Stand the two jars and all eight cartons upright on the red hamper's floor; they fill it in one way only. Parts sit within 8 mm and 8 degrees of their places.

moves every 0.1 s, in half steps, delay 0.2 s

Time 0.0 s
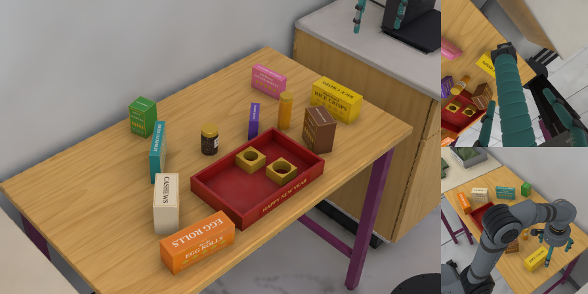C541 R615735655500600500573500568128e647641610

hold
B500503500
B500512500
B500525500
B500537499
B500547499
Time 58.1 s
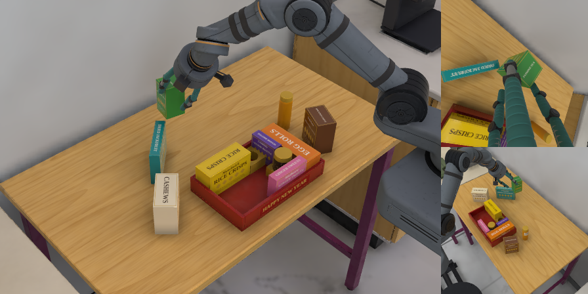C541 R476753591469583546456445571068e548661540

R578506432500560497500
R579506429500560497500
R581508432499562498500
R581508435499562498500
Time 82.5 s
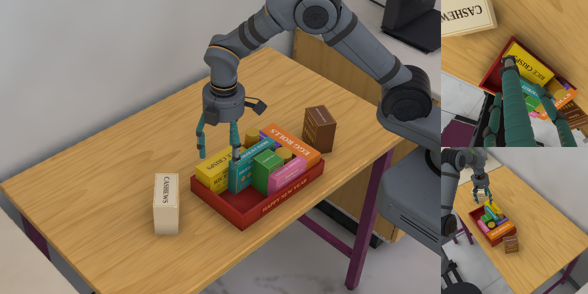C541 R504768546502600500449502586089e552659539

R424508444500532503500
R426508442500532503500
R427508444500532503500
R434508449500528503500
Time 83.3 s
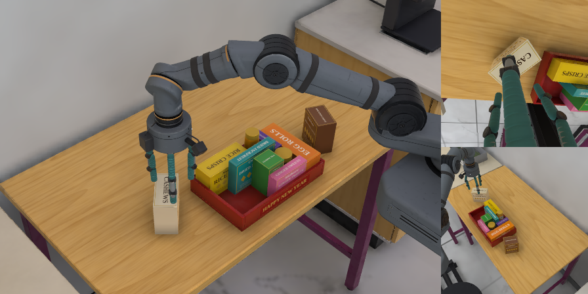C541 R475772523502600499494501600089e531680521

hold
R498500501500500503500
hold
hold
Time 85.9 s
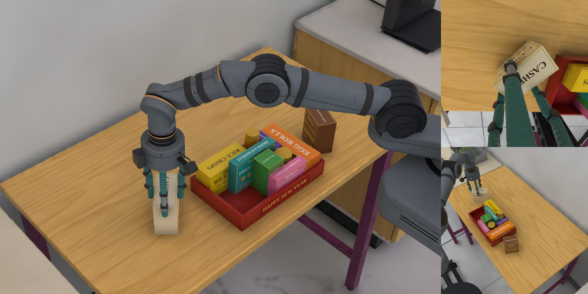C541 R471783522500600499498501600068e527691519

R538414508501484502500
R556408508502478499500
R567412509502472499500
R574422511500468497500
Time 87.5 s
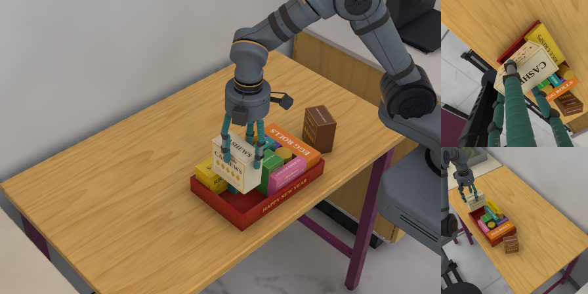C541 R519752530501600500432500573068e567645530

hold
hold
R498502501
R497506503498500501500
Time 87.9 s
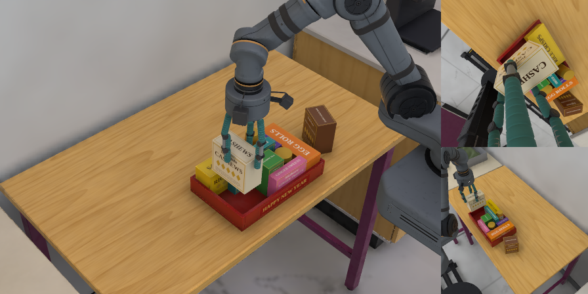C541 R519753530501600500431501573068e567645530

R498518501
R500530503
R500536500
R500538500
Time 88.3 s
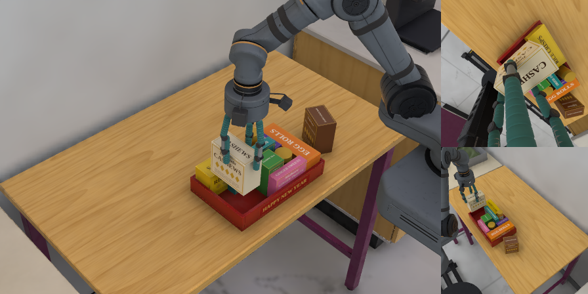C541 R518755530501600499431501573068e566646531

R500536500
R501536502
R500536500
R500536500
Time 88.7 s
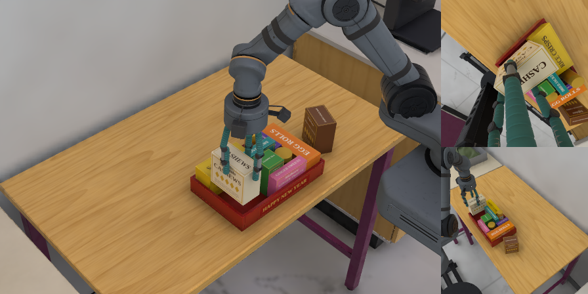C541 R518764531501600499431501573068e562650531

R499536498
R499536496
R499536496
R499536498
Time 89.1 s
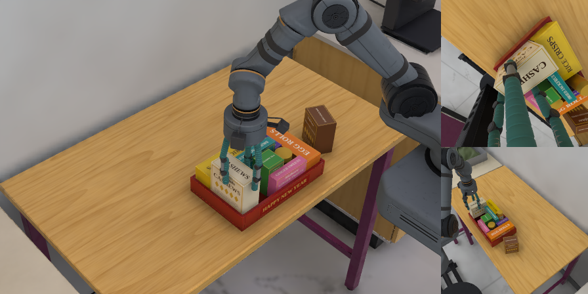C541 R518772531501600499432501573068e557654531

R499528498
R499516498
hold
R499500498
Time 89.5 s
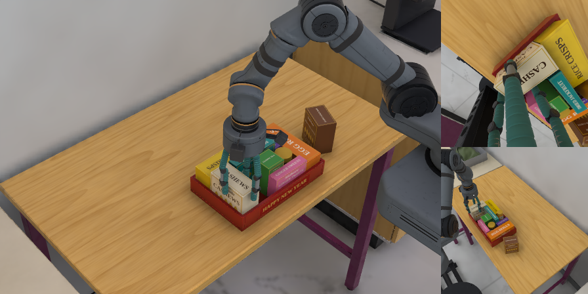C541 R518780530501600499432501573068e553658531

hold
hold
R499502498500500500517
hold
hold
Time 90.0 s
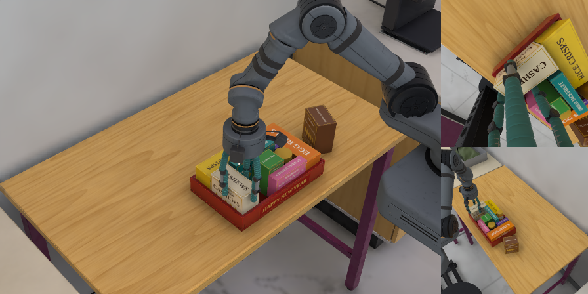C541 R518781530501600499431501573068e552659531

hold
hold
hold
hold
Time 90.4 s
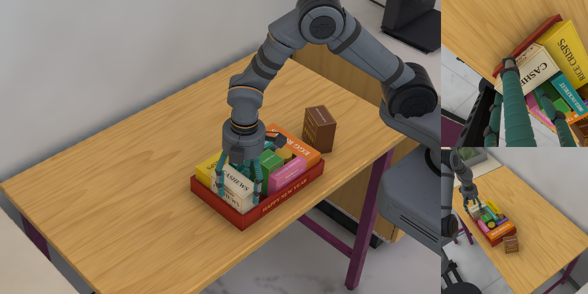C541 R518781530501600499431501573085e552659531

hold
R501482502
R501460502
R502446499
R505444503500502500503
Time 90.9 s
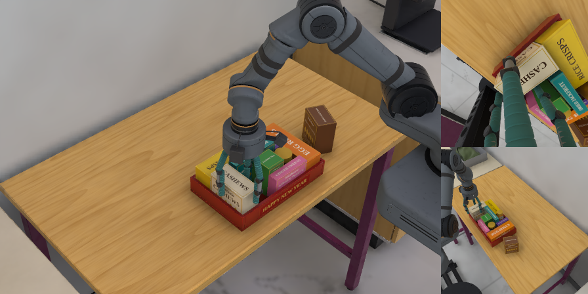C541 R518780530501600499431501573086e553658531

R526452528500506500500
R549466555500510500500
R563482572500514500500
R569496576499516498500
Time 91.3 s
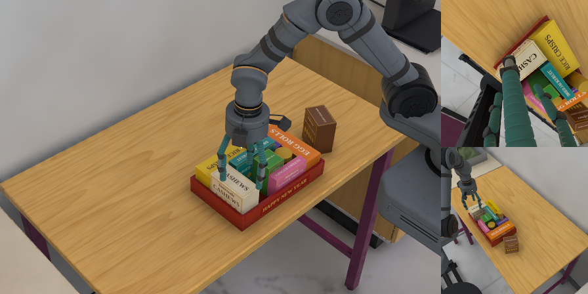C541 R520768532500600499433501574088e561651532

R569504576499516498500
R567506577502514499500
R569504576502514499500
R569502576502516499500
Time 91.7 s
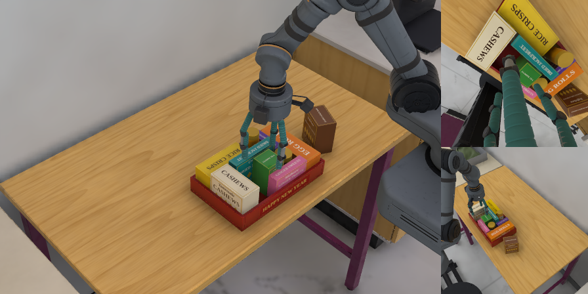C541 R535766548500600498442501581088e572646543

R569504576502516499500
R569504576500514500500
R569504576500514500500
R569504576502514499500
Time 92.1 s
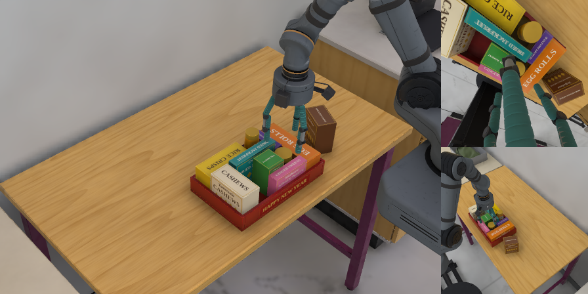C541 R550767565500600499451501587088e582645553

R569504576502516499500
R566504573502514499500
R560506565502512499500
R550508557502512499500
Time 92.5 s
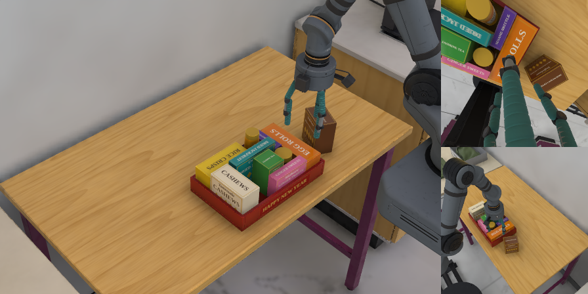C541 R565768582499600499461501592088e592645563

R537512544500510500500
R528514531500506500500
R516510516
hold
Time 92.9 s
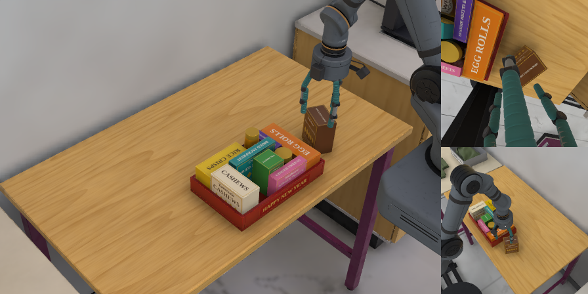C541 R576770594499600499469501595088e599646572

hold
hold
R497510500502502499500
R496520498
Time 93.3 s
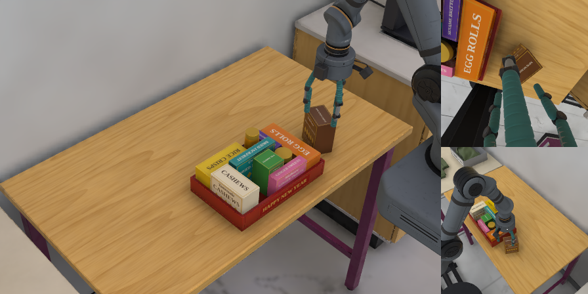C541 R578771596499600499470501595088e600647573

R497518497502500499500
R500510500502500499495
R500510500
R500512500
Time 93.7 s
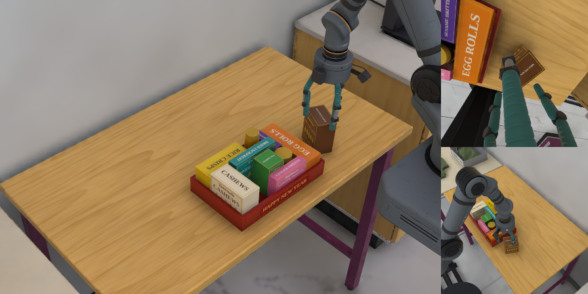C541 R578774596500600500471500596089e598649574

R500510500
hold
hold
R500498500500500500482
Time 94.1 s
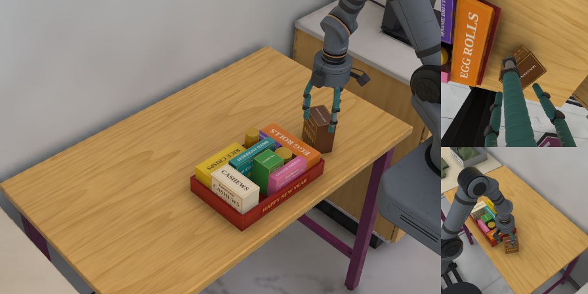C541 R578776596501600500471500596083e596650575

hold
hold
hold
hold
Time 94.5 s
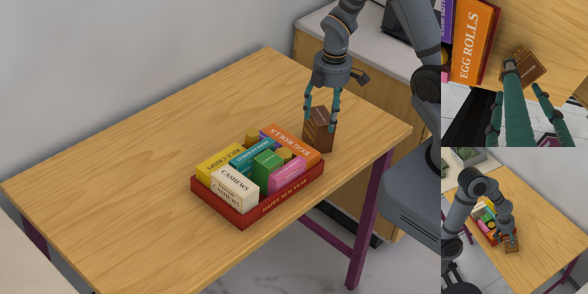C541 R578776596501600500471500596079e596650575

hold
hold
hold
R499472496500498500500
R495442491
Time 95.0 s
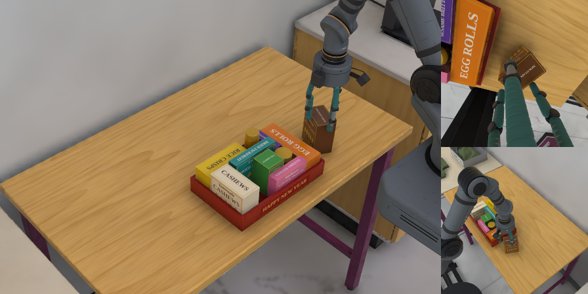C541 R578776596501600500471500596068e596650575

R488420486500496500500
R483412480500496500500
R474414469500494500500
R465422459500490500500
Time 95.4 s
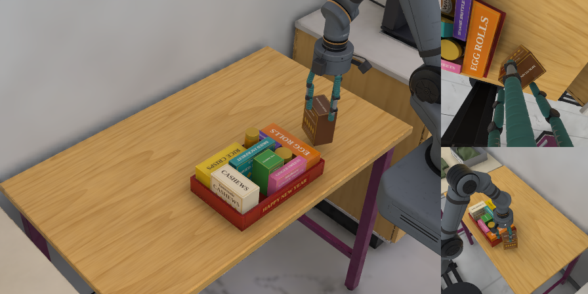C541 R576763593501600500469500595068e601644569

R455438444500486500500
R446452433500486500500
R441466427500484500500
R438474426500482500500
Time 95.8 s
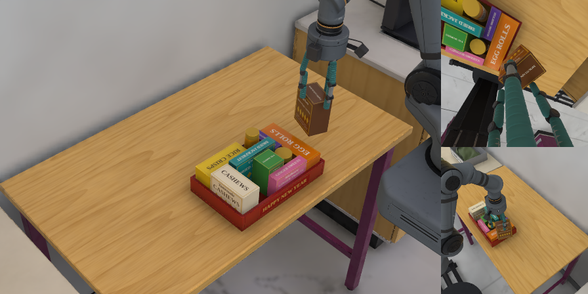C541 R568747583501600500462500592068e605638556

R440478425500484500500
R440480425498484501500
R439488424497482500500
R439494424500482500500
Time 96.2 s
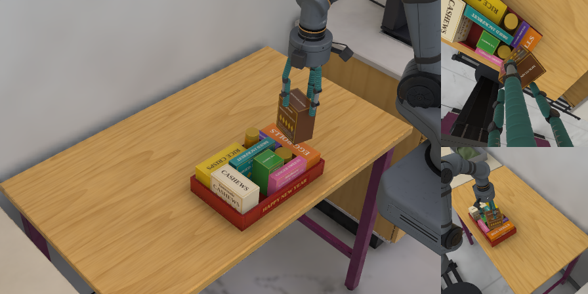C541 R557742569501600501452500588068e601636547

R439502424500484500500
R440506425498484501500
R448510434498484501500
R454514445498486501500
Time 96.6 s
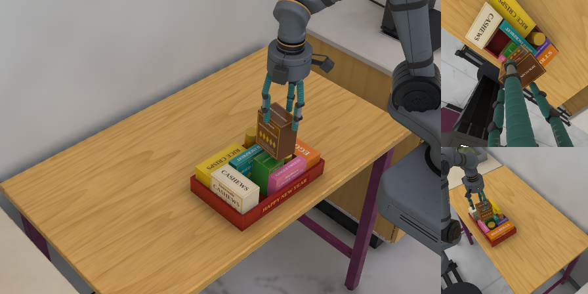C541 R541741550502600501440501580068e592637541

R465518459500490503500
R477518472501494502500
R488510486
R496502495
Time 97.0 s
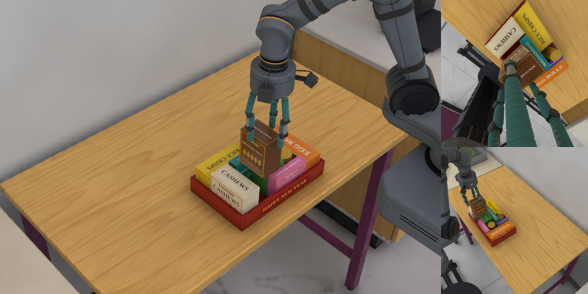C541 R532745539501600501432500574068e582639536

R500500500498500501500
hold
R501498502
hold
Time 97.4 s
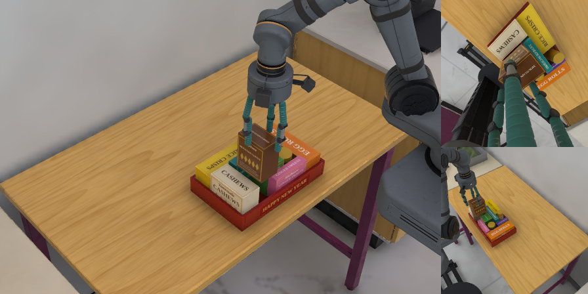C541 R531746538501600500432501573068e580640535

R501500502
R501506504498498501500
R501524504
R500538503
R500544500
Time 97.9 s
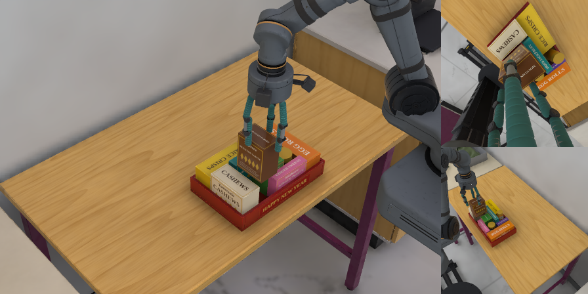C541 R531747539501600500432501573068e580640535

R500546500
R502546499
R500544500
R500544500
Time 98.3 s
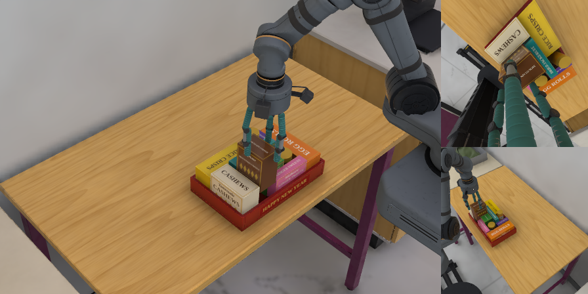C541 R531756539501600499431501573068e575643536

R500544500
R500544500
R500542500
R501530502
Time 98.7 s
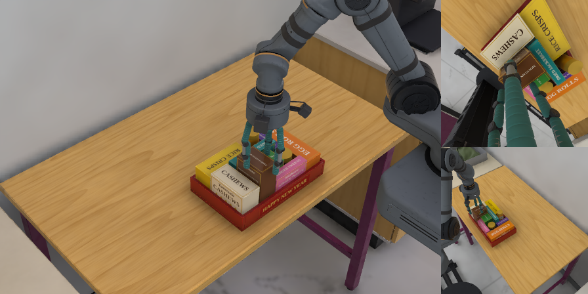C541 R531767539501600499431501573068e568647537

R502518499
R502506499
R500500500501500502507
hold
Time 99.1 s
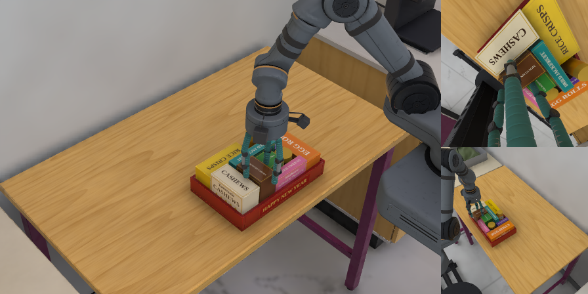C541 R531774539501600499431501573068e564651537

hold
hold
hold
R500500500500500500517
hold
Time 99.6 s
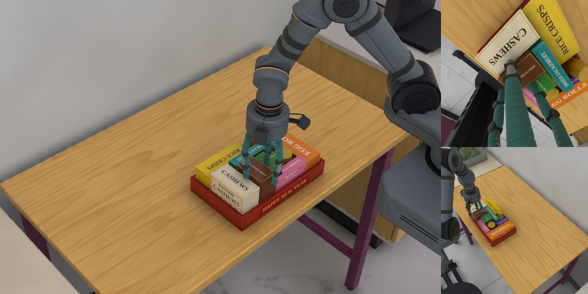C541 R531774539500600500431500573068e564651537

hold
hold
hold
hold
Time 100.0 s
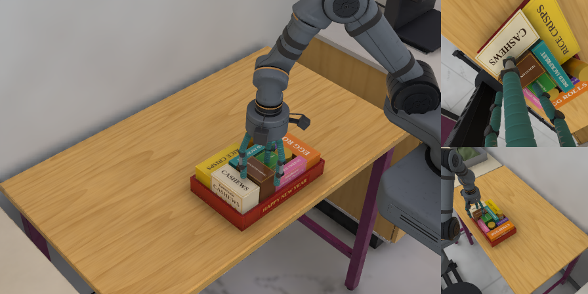C541 R531774539500600500431500573086e564651537

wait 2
R503478497500500500515
R506454495
R508440494
R509434492
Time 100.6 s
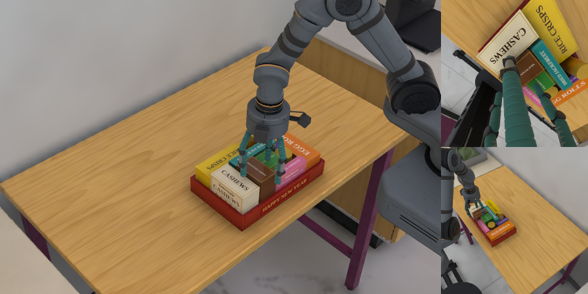C541 R532771539500600500432500573088e565649537

R506438492
R506446492500500497500
R505454493
R503464495
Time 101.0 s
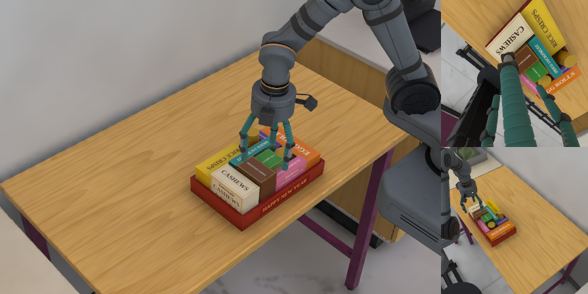C541 R534757537500600500431500573100e575642535

R503480497
hold
hold
hold
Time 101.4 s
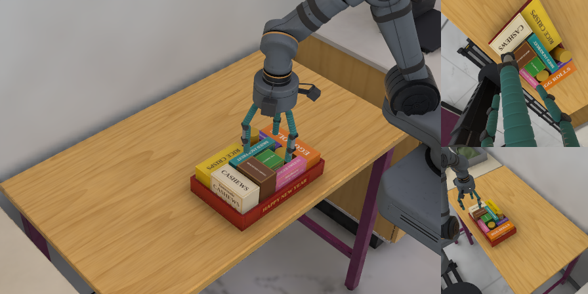C541 R534750536500600500432500573100e580640534

hold
hold
hold
hold
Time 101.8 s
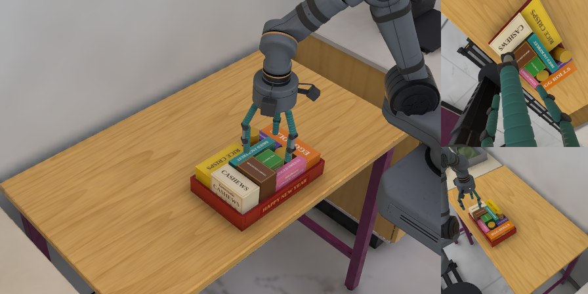C541 R534751536501600500432500573100e580640534

hold
hold
hold
hold
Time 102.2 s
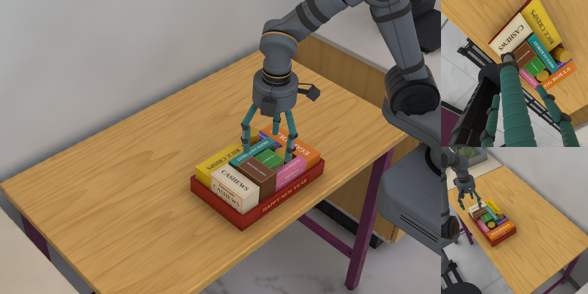C541 R534751536501600500432500573100e580640534

done
